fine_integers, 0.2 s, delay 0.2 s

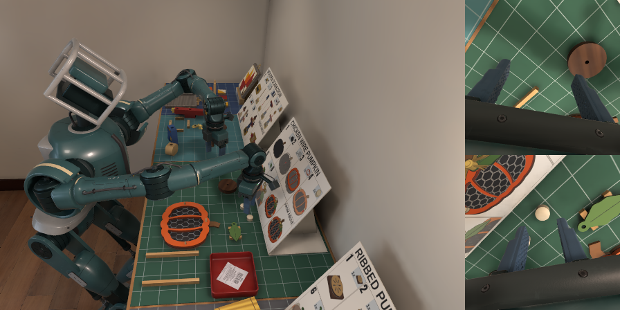R 595 -5 58, 0 0 -100, -23 -97 0, 38. L 424 203 107, 1 1 -100, 73 -68 0, 81. Base. Camera 683 -907 863, -14 82 -55, 98 19 4
59527,-529,5845,31195,-3571,41,3800,42368,20339,10703,-28768,-12466,-168,8091,0,0,0

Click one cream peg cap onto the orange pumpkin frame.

60202,-980,2300,31202,-3713,113,3800,42374,20324,10697,-28768,-12463,-165,8091,-2,-1,-1
